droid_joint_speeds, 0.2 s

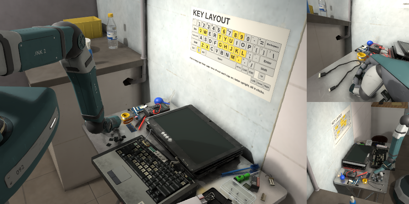R joints -80 90 80 -41 46, 135 608 -3, -36 43 -83, 71 70 5, 5, tips 19 31 106, 18 59 108, 7 43 74. Torso joints 753. Base. Camera 387 -313 695, -4 86 -51, 100 5 0

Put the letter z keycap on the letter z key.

[0.00, 0.00, 0.00, 0.00, 0.00, 0.99, 0.001, 0.010, -0.003, 0.003, -0.010, -0.003, 0.000, 0.000, -0.008, 0.000, 0.000, 0.000, 0.00]
